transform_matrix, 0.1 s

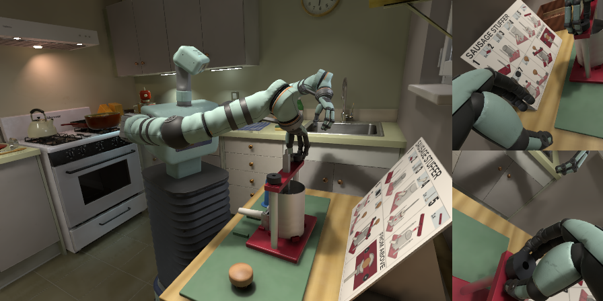R 583 42 219, -1 -1 -100, -1 100 -1, 32, tips 13 17 105, 18 62 105, 3 61 105. L 509 301 261, -15 -31 -94, -91 42 0, 39, tips 13 -13 104, 18 -65 106, 4 -65 105. Base. Camera 976 -551 448, -74 61 -28, 65 76 -6
right matrix: -1.000 -0.011 -0.008 0.583 -0.011 1.000 -0.006 0.042 0.008 -0.006 -1.000 0.219; gripper: 0.032; thumb: 0.013 0.017 0.105; index: 0.018 0.062 0.105; middle: 0.003 0.061 0.105
left matrix: -0.397 -0.906 -0.146 0.509 -0.852 0.423 -0.307 0.301 0.340 0.002 -0.940 0.261; gripper: 0.039; thumb: 0.013 -0.013 0.104; index: 0.018 -0.065 0.106; middle: 0.004 -0.065 0.105
base: 0.000 0.000 0.000

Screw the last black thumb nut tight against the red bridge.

right matrix: -0.996 -0.089 -0.007 0.582 -0.089 0.996 -0.003 0.043 0.007 -0.002 -1.000 0.220; gripper: 0.027; thumb: 0.013 0.023 0.103; index: 0.018 0.058 0.105; middle: 0.003 0.059 0.104
left matrix: -0.397 -0.906 -0.146 0.509 -0.852 0.423 -0.308 0.302 0.341 0.002 -0.940 0.261; gripper: 0.040; index: 0.018 -0.066 0.106; middle: 0.004 -0.066 0.105
